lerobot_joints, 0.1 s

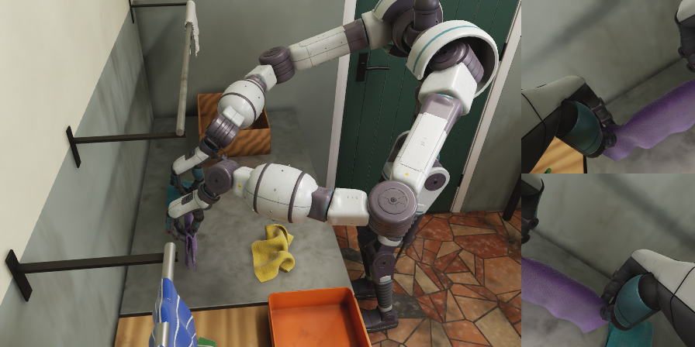R joints 77 8 -85 72 33 -71 72, 801 157 950, 4 -1 -100, 100 0 4, 2, tips 21 47 152, 30 70 154, 6 71 153. L joints 56 49 -52 86 43 -59 34, 800 357 953, 3 0 -100, -100 -2 -3, 2, tips 22 -47 152, 30 -69 154, 6 -70 153. Torso joints 566. Base. Camera 666 1351 1913, -7 -79 -60, -100 10 -1
{"right_j1.pos": 76.8, "right_j2.pos": 8.1, "right_j3.pos": -85.0, "right_j4.pos": 72.4, "right_j5.pos": 32.7, "right_j6.pos": -71.0, "right_j7.pos": 72.1, "right_grip.pos": 2, "right_thumb_x.pos": 21.2, "right_thumb_y.pos": 47.5, "right_thumb_z.pos": 152.1, "right_index_x.pos": 29.7, "right_index_y.pos": 69.7, "right_index_z.pos": 153.8, "right_middle_x.pos": 5.9, "right_middle_y.pos": 70.6, "right_middle_z.pos": 153.2, "left_j1.pos": 55.8, "left_j2.pos": 48.8, "left_j3.pos": -52.0, "left_j4.pos": 85.9, "left_j5.pos": 43.4, "left_j6.pos": -58.9, "left_j7.pos": 34.2, "left_grip.pos": 2, "left_thumb_x.pos": 21.7, "left_thumb_y.pos": -46.7, "left_thumb_z.pos": 152.0, "left_index_x.pos": 29.9, "left_index_y.pos": -68.6, "left_index_z.pos": 154.3, "left_middle_x.pos": 6.0, "left_middle_y.pos": -70.1, "left_middle_z.pos": 153.3, "t1.pos": 566.2, "forward.pos": 0.0, "left.pos": 0.0, "turn_left.pos": 0.0}

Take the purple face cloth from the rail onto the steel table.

{"right_j1.pos": 76.4, "right_j2.pos": 8.0, "right_j3.pos": -85.2, "right_j4.pos": 72.2, "right_j5.pos": 32.1, "right_j6.pos": -70.6, "right_j7.pos": 72.4, "right_grip.pos": 0, "right_thumb_x.pos": 23.4, "right_thumb_y.pos": 61.6, "right_thumb_z.pos": 147.0, "right_index_x.pos": 29.4, "right_index_y.pos": 60.6, "right_index_z.pos": 150.1, "right_middle_x.pos": 6.1, "right_middle_y.pos": 67.3, "right_middle_z.pos": 151.9, "left_j1.pos": 55.3, "left_j2.pos": 48.6, "left_j3.pos": -52.0, "left_j4.pos": 85.6, "left_j5.pos": 42.9, "left_j6.pos": -58.1, "left_j7.pos": 34.4, "left_grip.pos": 0, "left_thumb_x.pos": 23.0, "left_thumb_y.pos": -60.8, "left_thumb_z.pos": 147.3, "left_index_x.pos": 29.4, "left_index_y.pos": -57.6, "left_index_z.pos": 150.2, "left_middle_x.pos": 6.1, "left_middle_y.pos": -67.7, "left_middle_z.pos": 152.3, "t1.pos": 566.2, "forward.pos": 0.1, "left.pos": 0.0, "turn_left.pos": 0.0}
